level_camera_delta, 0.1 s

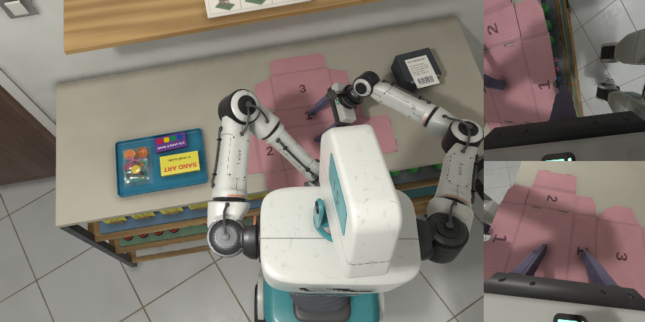R 151 1380 686, -50 86 -7, -14 0 99, 90. L 145 1402 466, 4 97 23, 14 23 -96, 0. Base. Camera 2240, -7 92 38, 100 7 0

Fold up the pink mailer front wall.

R501508499500500499501 L499492507500500500501 B500500500
